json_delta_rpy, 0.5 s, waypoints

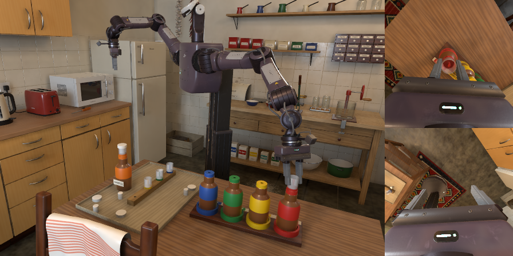R 487 -335 495, 0 0 -100, 0 -100 0, 110. L 6 845 215, 2 29 -96, 100 -7 0, 33. Base. Camera 614 1502 646, -33 -90 -29, -94 33 3

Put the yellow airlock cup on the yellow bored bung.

{"right": {"position": {"x": 0.1, "y": -1.4, "z": -0.3}, "rotation": {"roll": 0.1, "pitch": 0.0, "yaw": 0.0}}, "left": {"position": {"x": -0.2, "y": -0.7, "z": 1.1}, "rotation": {"roll": 0.0, "pitch": 0.0, "yaw": -0.1}, "grip": 0.46}, "base": {"forward": 0.0, "left": -0.2, "turn_left": 0.0}}
